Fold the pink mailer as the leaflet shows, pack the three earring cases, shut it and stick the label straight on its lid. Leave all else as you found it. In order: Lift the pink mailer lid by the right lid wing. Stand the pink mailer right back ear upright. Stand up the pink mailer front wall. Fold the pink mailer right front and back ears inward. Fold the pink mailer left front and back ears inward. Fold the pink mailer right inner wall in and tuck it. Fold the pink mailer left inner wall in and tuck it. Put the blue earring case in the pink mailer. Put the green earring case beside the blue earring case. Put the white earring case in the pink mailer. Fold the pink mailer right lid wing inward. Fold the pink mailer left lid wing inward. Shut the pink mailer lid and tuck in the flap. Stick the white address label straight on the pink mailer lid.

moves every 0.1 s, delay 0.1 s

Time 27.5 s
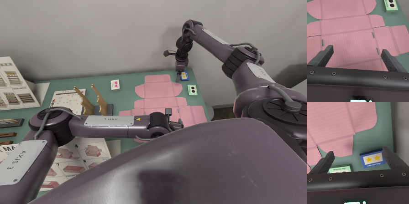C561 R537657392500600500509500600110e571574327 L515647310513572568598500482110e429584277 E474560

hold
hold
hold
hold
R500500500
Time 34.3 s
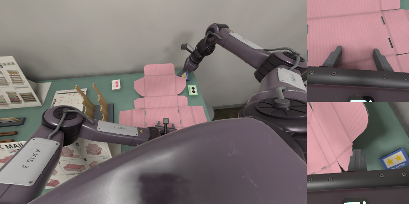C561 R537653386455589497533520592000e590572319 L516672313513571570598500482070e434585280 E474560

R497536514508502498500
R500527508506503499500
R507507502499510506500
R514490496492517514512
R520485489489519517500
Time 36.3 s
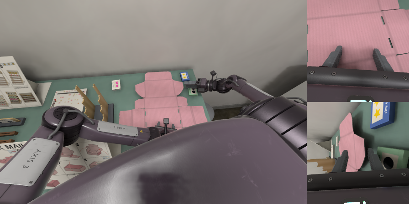C561 R550663377415538535546587516044e604590288 L516672313513570570598500482070e434585281 E474560

R495504506482500496500
R495504508478501494500
R496504506479501494500
R495504504487499492500
R492505502494497490500
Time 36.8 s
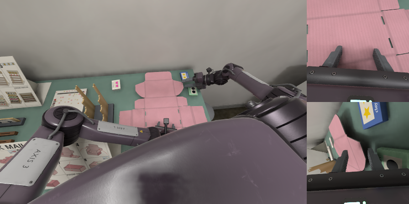C561 R547666381420557520555582487044e599587300 L516672313513570570598500482070e434585280 E474560

R487503501498497493500
R484500501501499499500
R487499500509500505500
R491497499517500509500
R492496498521500511500
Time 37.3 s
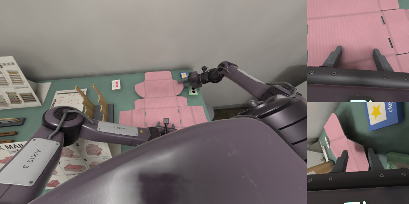C561 R541666381419554524555583498044e600589298 L516672313512571570598500482070e434585280 E474560

R492495498521500511460
R495496498514501507460
R498495498507501503460
R500493498506500501500
R500490496508499500460
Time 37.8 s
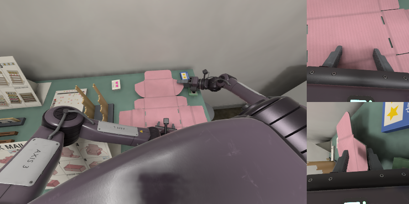C561 R539663381415538536546587519027e601593290 L516672313512570570598500482070e434585280 E474560

R499486494509498500500
R500483492511496501500
R502479486516490503500
R503474480519483503500
R503474476520480502500
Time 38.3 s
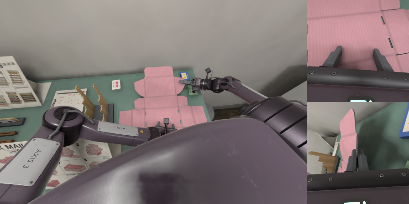C561 R539653375409525532538579547003e605589286 L516672313512570570598500482070e434585280 E474560

R504476474521479500500
R504479471522479498500
R504481470522480496500
R504484469522481493500
R504487469522481492500
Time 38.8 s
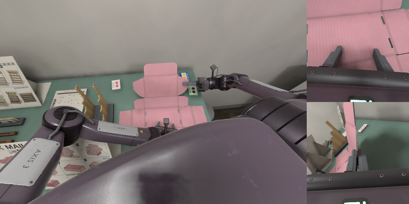C561 R541642361402519509517549585003e612576288 L516672313512570570598500482070e434585280 E474560

R504491470522483491500
R504493471522485491500e509469502
R503495470523486493500e507480494
R503497469524487494500e507492487
R503500468525489495500e507499479
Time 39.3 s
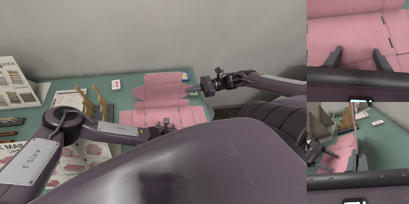C561 R542638345404528496497505600002e616565284 L516672313512570570598500482070e434585280 E474560

R503503468526489497500e504503476
R502506467527489497500e504506477
R502510467526489497500e502506476
R502516466525488495500e501508479
R502521465523486493500e500507484
